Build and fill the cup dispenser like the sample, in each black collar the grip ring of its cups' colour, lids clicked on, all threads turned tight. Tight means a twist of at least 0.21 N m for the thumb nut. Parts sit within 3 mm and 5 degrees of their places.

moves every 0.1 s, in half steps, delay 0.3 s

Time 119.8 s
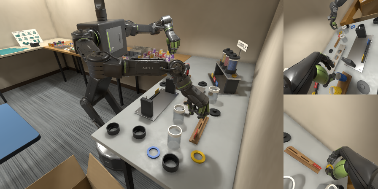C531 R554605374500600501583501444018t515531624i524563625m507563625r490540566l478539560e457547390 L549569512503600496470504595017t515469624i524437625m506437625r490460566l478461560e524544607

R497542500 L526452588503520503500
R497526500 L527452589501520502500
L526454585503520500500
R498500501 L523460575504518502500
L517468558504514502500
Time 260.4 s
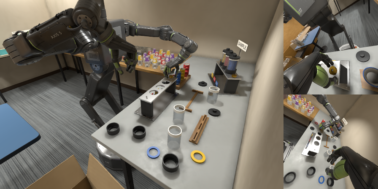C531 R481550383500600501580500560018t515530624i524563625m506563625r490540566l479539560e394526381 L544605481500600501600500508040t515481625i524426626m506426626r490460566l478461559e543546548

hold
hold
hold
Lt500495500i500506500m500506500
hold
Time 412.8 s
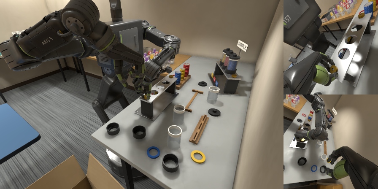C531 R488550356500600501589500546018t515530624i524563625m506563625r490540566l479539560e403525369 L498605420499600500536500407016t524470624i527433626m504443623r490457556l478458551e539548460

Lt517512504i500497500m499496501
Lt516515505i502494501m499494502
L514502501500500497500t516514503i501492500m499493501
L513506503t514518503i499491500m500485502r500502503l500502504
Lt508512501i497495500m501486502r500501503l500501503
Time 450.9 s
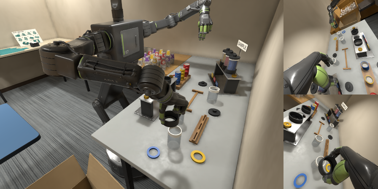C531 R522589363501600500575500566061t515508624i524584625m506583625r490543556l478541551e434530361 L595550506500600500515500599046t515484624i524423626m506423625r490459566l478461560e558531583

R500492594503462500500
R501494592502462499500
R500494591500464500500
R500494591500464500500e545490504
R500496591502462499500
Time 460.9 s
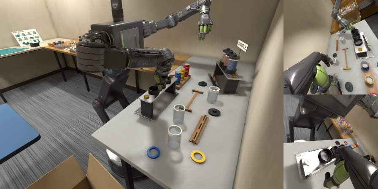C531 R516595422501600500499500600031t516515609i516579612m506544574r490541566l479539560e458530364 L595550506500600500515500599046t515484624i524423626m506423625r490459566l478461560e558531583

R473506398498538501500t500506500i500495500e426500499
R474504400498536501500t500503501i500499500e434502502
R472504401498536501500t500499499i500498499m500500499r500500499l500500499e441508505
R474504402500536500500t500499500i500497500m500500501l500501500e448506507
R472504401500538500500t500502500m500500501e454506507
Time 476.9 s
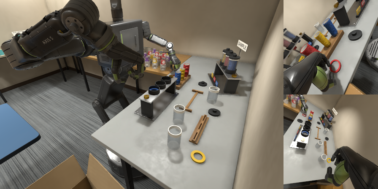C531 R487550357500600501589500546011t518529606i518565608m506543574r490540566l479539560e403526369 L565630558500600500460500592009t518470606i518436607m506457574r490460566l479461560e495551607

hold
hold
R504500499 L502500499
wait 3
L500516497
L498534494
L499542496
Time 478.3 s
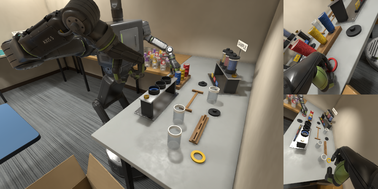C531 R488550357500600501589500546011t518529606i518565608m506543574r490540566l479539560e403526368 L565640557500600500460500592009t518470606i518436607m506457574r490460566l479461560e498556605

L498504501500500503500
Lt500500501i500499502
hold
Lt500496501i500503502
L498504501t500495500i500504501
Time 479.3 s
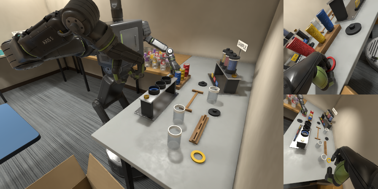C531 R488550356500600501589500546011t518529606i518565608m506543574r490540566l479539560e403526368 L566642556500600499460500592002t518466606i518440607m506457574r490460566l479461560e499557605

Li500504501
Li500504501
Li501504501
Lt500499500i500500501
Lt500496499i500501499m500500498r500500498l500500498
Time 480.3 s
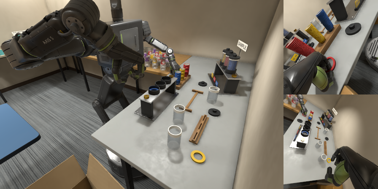C531 R488550356500600501589500546011t518529606i518565608m506543574r490540566l479539560e403526368 L565642557499600499460500592000t518465605i519447606m506457572r490460564l479461558e499557605

Lm500500497r500500497l500500498
hold
L500498503m500500497r500499497l500499498
L500480500
L498454494502504499500i501505499m500500497r500499498l500499498
L492430475500514500500
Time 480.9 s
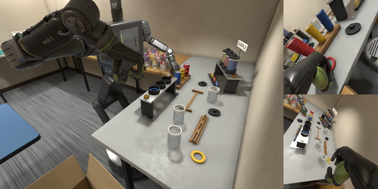C531 R488550356500600501589500546011t518529606i518565608m506543574r490540566l479539560e403526368 L565642557499600500460500592000t518465606i519447606m507456567r490460559l479460554e499557605

L486418455500524500500m500499498r499499499
L483418442500532500500i500503498m500499500e517474504
L479428437500536500500i500504498e523484502
L479438434500536500500t500496499r500499500e534488500
L479444434498538501500i501504497r500499499
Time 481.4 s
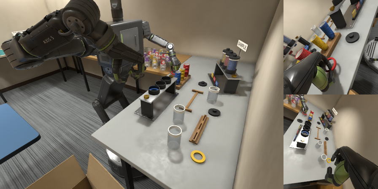C531 R488550357500600501589500546011t518529606i518565608m506543574r490540566l479539560e403526368 L564629552500600500470500595000t517465606i519447608m507456564r490459557l478459552e499550607

L479448434498538501500t501497499i501504498m500500499
L478452433498538501500i501503498m500500501r500499500
L478454433500536500500t500498499r500500501l500500501
L479456434500536500500t500499499i500502498m500500503r500501502l500500502e571494485
L479460434498536501500r500501503l501501502e579492479
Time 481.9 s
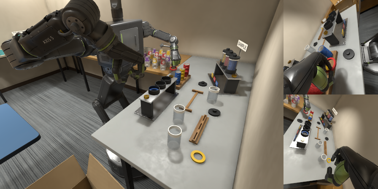C531 R488550356500600501589500546011t518529606i518565608m506543574r490540566l479539560e403526368 L557611532500600500507500600000t517465606i519447608m507455564r490457556l478459552e512545607

L479464434498536501500i500502499m500501502l501501502e583486475
L476466434498538501500e590482464
L478468435500536500500e591480456
L479472434500536500500
L478474433498536501500
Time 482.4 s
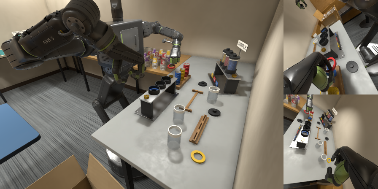C531 R488550356500600501589500546011t518529606i518565608m506543574r490540566l479539560e403526368 L552601516500600500538500593000t517465606i519447607m507456566r490458559l479460554e529543603

L476478434498536501500
L476482434499536498500i501503498m500500501
L478486435499536498500t500498500i501504498m500499500
L476488437498538501500t500497499m500499499r500500499l500499499
L475490435498538501500m500499498r500500498l500499498
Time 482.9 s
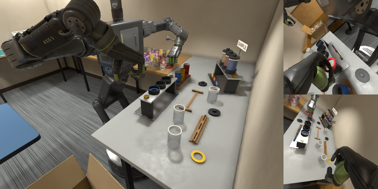C531 R488550356500600501589500546011t518529606i518565608m506543574r490540566l479539560e403526368 L546594498499600501567500574000t517465606i519447608m507457567r490458560l479460554e554535587

L476494437499536498500t500496498i500504497m500500497
L476496437499536498500r500499498l500499498e542480397
L476498437498536501500t501495498i501505497m500500498r500499498e534486397
L476500437498536501500e526490393
L476500437500536500500
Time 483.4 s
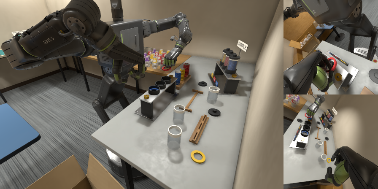C531 R488550356499600501589500546011t518529606i518565608m506543574r490540566l479539560e403526368 L540591480500600500589500546000t517465606i519448608m507455565r490458558l478459553e573527561

L476500437499536498500
L477502438497536500500
L477504441498536501500
L478506445500534500500e490506407
L488520463499522498500
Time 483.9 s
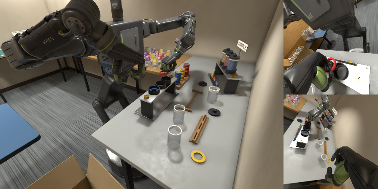C531 R488550356500600501589500546011t518529606i518565608m506543574r490540566l479539560e403526368 L534592462500600500599500514000t517465606i519448608m507456563r490457557l478458552e579525532

L493532482499512498500
L497526497
hold
L501500504
L500500503
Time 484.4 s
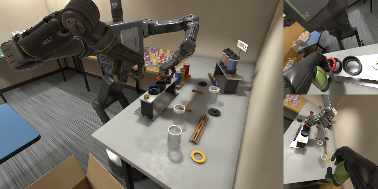C531 R488550356500600501589500546011t518529606i518565608m506543574r490540566l479539560e403526368 L529597450500600500599500488000t517465606i519448608m507456563r490457557l478458552e578530511

hold
hold
hold
hold
hold
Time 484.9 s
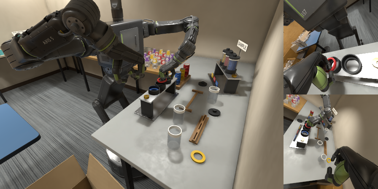C531 R488550356500600501589500546011t518529606i518565608m506543574r490540566l479539560e403526368 L530598450500600500599500489000t517465606i519448608m507456563r490457557l478458552e578530511

hold
L499496506
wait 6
L491504505498500486500
L484510506497500471500
L484508503497500468500
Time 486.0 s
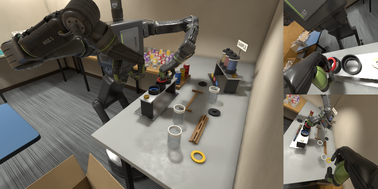C531 R488550356500600501589500546011t518529606i518565608m506543574r490540566l479539560e403526368 L530598450500600500599500489000t517465606i519448608m507456563r490457557l478458552e578530512

L490504503497500471500e485456473
L493502504497500474500
L493504504496500477500
L493506504497500487500
L495508504
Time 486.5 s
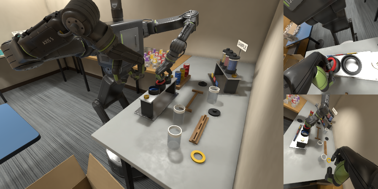C531 R488550356500600501589500546011t518529606i518565608m506543574r490540566l479539560e403526368 L528600450524597498596476489000t517465606i519448608m507456563r490457557l478458552e575522506

L498510504
L498510504
L498508501
L498504501
hold
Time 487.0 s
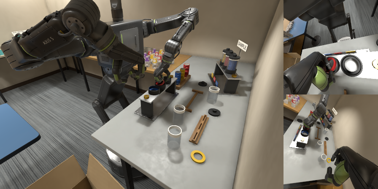C531 R488550356500600501589500546011t518529606i518565608m506543574r490540566l479539560e403526368 L527602450531595497594468489000t518465606i519448608m507456563r490457557l478458552e574519503

hold
Lt500497499i501504498
Lt500499499i500501499
Lt500501500i500499500
Lt500503500i499497500
Lt500506501i499495500
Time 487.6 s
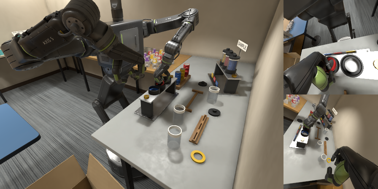C531 R488550356500600501589500546011t518529606i518565608m506543574r490540566l479539560e403526368 L527603450531595497594469489000t517465606i519448608m507456563r490457557l478458552e574519502

Lt500509500i499488499m500501505r500501502l500502503
Lt500503500i499491500m500501507r500502507l500501503
Lt500499500m500501507r500502506l501502505
Lt500497500m500500506l501500503
Lr500500502l500500503
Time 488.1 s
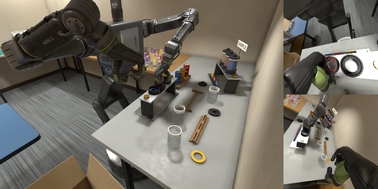C531 R488550356500600501589500546011t518529606i518565608m506543574r490540566l479539560e403526368 L527603450531595497594469489010t517473606i518439607m507456566r490458558l478459553e574519502

L500496503r500500502l500500502
L500488503m499500501r500500502
L500484503r500500502
L498488504l500500501
Lm500500501
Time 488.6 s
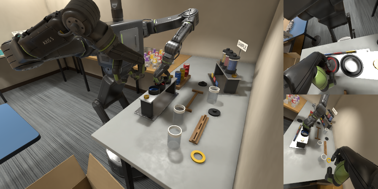C531 R488550356500600501589500546011t518529606i518565608m506543574r490540566l479539560e403526368 L527603450531595497594469489009t517470606i518436608m507457573r490460564l478460558e574519503

L500498503
Ll501501501
hold
hold
R521522501500506500500t500499500i500501500 L506470508498496501500
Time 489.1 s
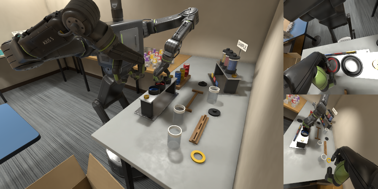C531 R488550356500600501589500546011t518529606i518565608m506543574r490540566l479539560e403526368 L527601450531595496594468489009t517470606i518436608m506457574r490460566l478460559e574518503

R543548495500514500500 L516440516497490503500e505466540
R559566495500518500500 L536428530494480505500
R567572493499520498500e529492489 L550434544491470508500
R572578492497520500500e538490486 L559444552492466509500
R572580492497522500500e551492483 L559450552492466509500
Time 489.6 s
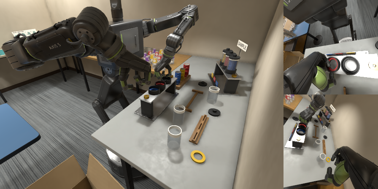C531 R494557355499600501592500540012t518528606i518566608m506543574r490540566l479539560e405526368 L529593452530595497595470495009t517470606i518436608m506457574r490460566l479461560e574515507

R572582490499522498500 L559454550492464509500
R572580490499522498500 L557458546492464509500
R572582490499524498500 L558460548494464508500e484510599
R572580490499522498500 L558462551494464508500e477510592
R572580490499522498500 L558462551494464508500e475516586
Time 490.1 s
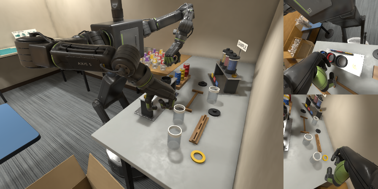C531 R516582352499600501598501519012t518528606i518566608m506543574r490540566l479539560e421524363 L546578466522597497593480532009t517470606i518436608m506457574r490460566l479461560e575514544

R575582490499524498500 L559462552496464508500e473520577
R572580490499522498500 L559464550496462508500e472520567
R566578492499520498500 L558464548496462508500e472520560
R555574491497518497500 L558464548496464508500e472520554
R540574492499514498500 L557466549496464508500e475522545
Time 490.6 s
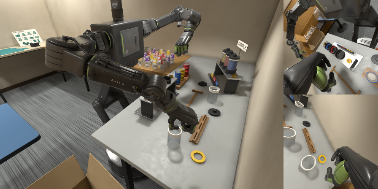C531 R535604349499600502600501499012t518528606i518566608m506543574r490540566l479539560e443528361 L562568479515599498578489562009t517470606i518436608m506457574r490460566l479461560e568518567

R525564495499508498500 L555466548498464507500e477516538
R510560500 L555466548498464507500
R502554499499502498500 L555466548499464508500
R497548500 L555466548499462508500
R498526501 L555468548501464507500
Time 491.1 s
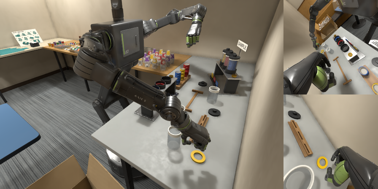C531 R546623348500600501599501488012t518528606i518566608m506543574r490540566l479539560e457537363 L578559492508600499552497585009t517470606i518436608m506457574r490460566l479461560e560524580

R498508501 L554470546501464507500
L549472540499468506500
R497498500 L537478532501476504500
L520486517501486502500
hold
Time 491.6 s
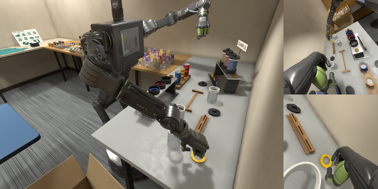C531 R546630348500600501599500488012t518528606i518566608m506543574r490540566l479539560e459542364 L593551505501600499521500598009t517470606i518436608m506457574r490460566l479461560e557527584

L497496500
hold
R498498501
hold
L496498498
R496496501 L495498497
L495498497
hold
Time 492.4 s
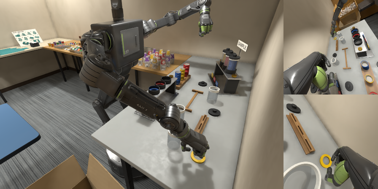C531 R546631348500600501599500488012t518528606i518566608m506543574r490540566l479539560e459542364 L596550507500600500515500599009t517470606i518436608m506457574r490460566l479461560e557527584

R497498503
hold
R500510503
R503536503498500501500e518524509
R504554505497500500500e523536512
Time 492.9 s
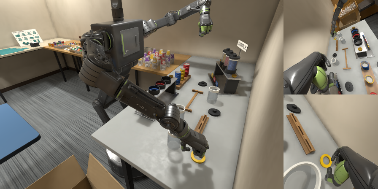C531 R545630348500600501599500488012t518528606i518566608m506543574r490540566l479539560e459542364 L596550507500600500515500599009t517470606i518436608m506457574r490460566l479461560e557527584

R501554504e517542512
R498540501e510534509
hold
hold
R496502501i499501501
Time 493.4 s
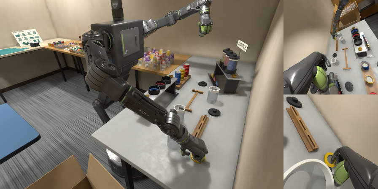C531 R546641349500600500599500488012t518528606i518566608m506543574r490540566l479539560e462550366 L596550507500600500515500599009t517470606i518436608m506457574r490460566l479461560e557527584

Rt499499500
Rt500505500i500496501
hold
Rt500504500i500496501
Rt500502500i500496500
Ri501496500
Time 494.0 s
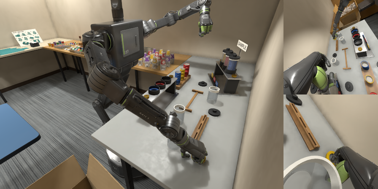C531 R547642349500600500599500488008t518531606i518563607m506543574r490540566l479539560e463550366 L596550507500600500515500599009t517470606i518436608m506457574r490460566l479461560e557527584

Rt500499500i500496500
Rt500496500i500496501
Ri500496501
Ri500496501
Ri500496500
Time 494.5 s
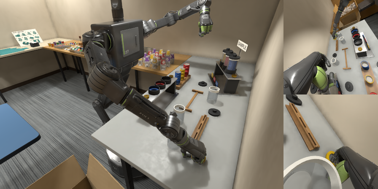C531 R547642349500600500599499488004t517532606i518558607m506543574r490540566l479539560e463550366 L596550507500600500515500599009t517470606i518436608m506457574r490460566l479461560e557527584

Ri500496500
Rt500501500i500500501
Rt500504499i500498499m500500499r500500499l500500499
Rt501505498i501497498m500500497r500500497l501500497
hold
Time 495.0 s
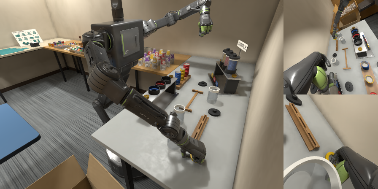C531 R547642349501600500599499488005t517529606i519554607m506543574r490540566l479539560e463550366 L596550507500600500515500599009t517470606i518436608m506457574r490460566l479461560e557527584

Rt500504499i501496499m500500497r500500497
Rt499503499m500500497r500500497l501500497
Rm500500497
R496504501i500495498m500500497r500500497
Rm500500497r500500497l500500498
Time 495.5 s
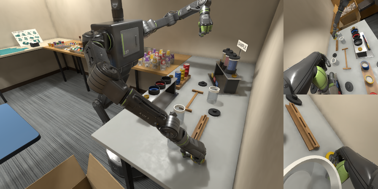C531 R546642349501600500599499487002t518533607i519555608m507544570r490540562l479539556e463550366 L595550507500600500515500599009t517470606i518436608m506457574r490460566l479461560e557527584

hold
R496492501m500500497r500501498l500501498
R496470501
R497438500t499501498m500501498r499501499l500501499
R499406498r499501499l500501499
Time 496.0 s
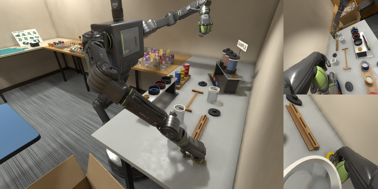C531 R546642349500600500599500488002t518533607i519555608m507544566r491540558l479539553e462550366 L596550507500600500515500599009t517470606i518436608m506457574r490460566l479461560e557527584

R495390504500498500500t500501499
R496386511500494500500i501494497r500502499l500501500
R496396527501488502500t500502499l500501500
R496412548501476502500i501494496
R494436565501466502500m500501499l500501499
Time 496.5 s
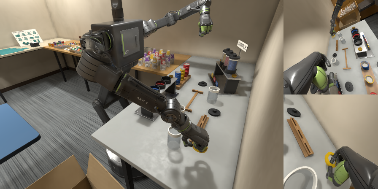C531 R546618349500600499599500490002t518533606i519555608m507544564r490542557l479541552e456534363 L595550507500600500515500599009t517470606i518436608m506457574r490460566l479461560e557527584

R492456572500462500500r500500499
R492472572502462499500
R492480572503460500500
R492486572501462502500
R492490572500462500500e510498502
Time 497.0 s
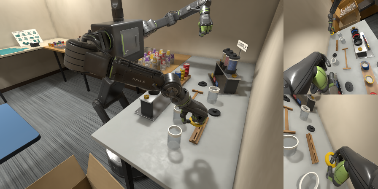C531 R545603364500600499599500516003t518533607i519555608m507545563r490543556l478542551e451529362 L596550507500600500515500599009t517470606i518436608m506457574r490460566l479461560e557527584

R493492573500462500500 Le500490497
R492492572501462502500
R492492572503462500500
R490496573502462499500
R492494572500462500500
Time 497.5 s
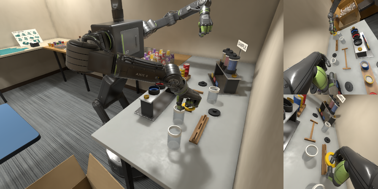C531 R543600385500600499585500553003t518533607i519555608m507545563r490543556l478542551e452529362 L596550507500600500515500599009t517470606i518436608m506457574r490460566l479461560e556526584

R493492570500462500500
R492492572500462500500
R492494572501462502500
R492494572501462502500e539502512
R492492572500462500500e544498515
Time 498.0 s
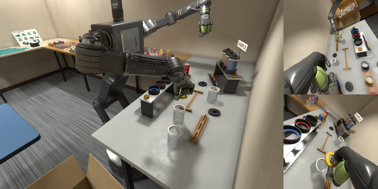C531 R541598405500600499560500580003t518533607i519555608m507545563r490543556l478542551e459531364 L596550507500600500515500599009t517470606i518436608m506457574r490460566l479461560e556526584

R491492570500462500500e541504515
R491492570500462500500e545506520 Le503500497
R492494569501462502500e546504521
R492492572501462502500e554504528
R493490573502462499500e554502531
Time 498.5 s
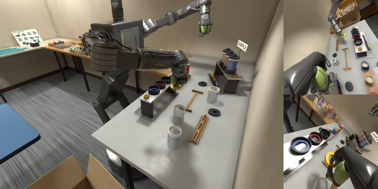C531 R539597425500600499528501596003t518533607i519555608m507545563r490543556l478542551e470532368 L596550507500600500515500599009t517470606i518436608m506457574r490460566l479461560e556525584

R492494572502462499500
R491492570500462500500
R491490570500462500500
R491492570500462500500
R492494569500464500500
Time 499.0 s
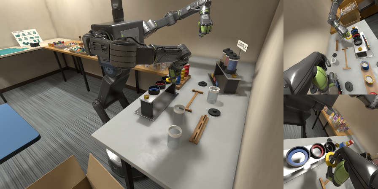C531 R538596443500600500496500600003t518533607i519555608m507545563r490543556l478542551e481533374 L596550507500600500515500599009t517470606i518436608m506457574r490460566l479461560e557526584

R493504560500468500500e548508546
R495522541500478500500e535512536
R495526519500488500500
R495516507
R496502501502500499500
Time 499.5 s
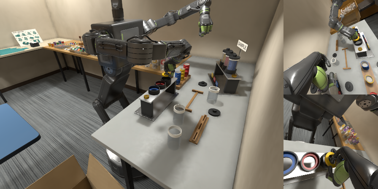C531 R536596461500600500462500593003t518533607i519555608m507545563r490543556l478542551e497535388 L596550507500600500515500599009t517470606i518436608m506457574r490460566l479461560e557525584

R497500500
hold
hold
hold
hold
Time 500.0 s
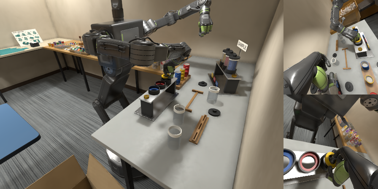C531 R536599462500600500461500592003t518533607i519555608m507545563r490543556l478542551e497537389 L595550507500600500515500599009t517470606i518436608m506457574r490460566l479461560e557526584

hold
hold
hold
R495498497
hold
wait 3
